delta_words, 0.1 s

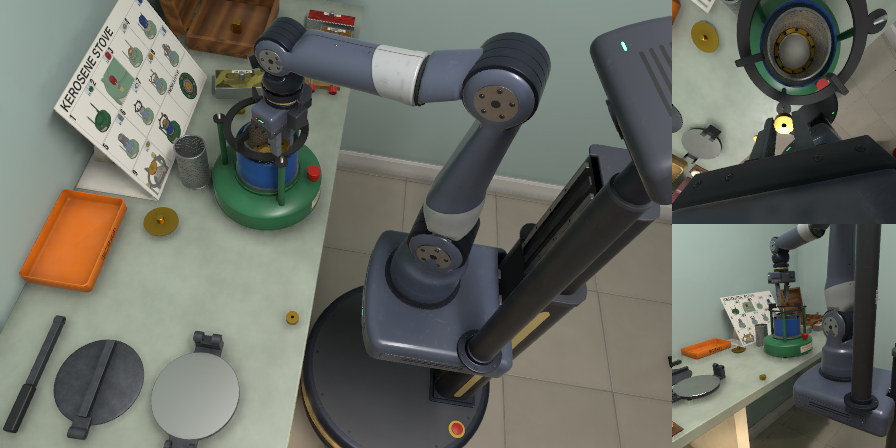R -32 766 666, 0 100 0, 60 0 80, 25. Base. Camera 1035, 8 84 54, 100 -9 0

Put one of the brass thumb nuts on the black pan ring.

R down 5 tipaway 0 close 4 B500500500
